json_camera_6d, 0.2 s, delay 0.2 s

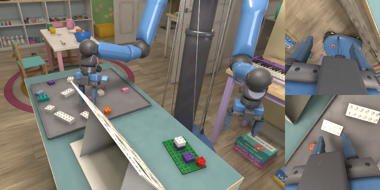R -238 25 905, -8 97 25, -99 -10 8, 43. L 381 135 812, -4 85 53, -96 -19 23, 94. Base. Camera 1394, 4 -85 -53
{"right": {"position": [-0.238, 0.025, 0.905], "rotation": [-0.104, 0.240, -0.965, -0.992, -0.099, 0.082], "gripper": 0.043}, "left": {"position": [0.381, 0.135, 0.812], "rotation": [-0.291, 0.497, -0.817, -0.956, -0.188, 0.225], "gripper": 0.094}, "base": [0.000, 0.000, 0.000]}

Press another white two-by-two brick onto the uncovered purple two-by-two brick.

{"right": {"position": [-0.340, 0.014, 0.916], "rotation": [-0.190, 0.255, -0.948, -0.977, -0.144, 0.157], "gripper": 0.043}, "left": {"position": [0.381, 0.135, 0.812], "rotation": [-0.291, 0.498, -0.817, -0.956, -0.188, 0.225], "gripper": 0.094}, "base": [0.000, 0.000, 0.000]}
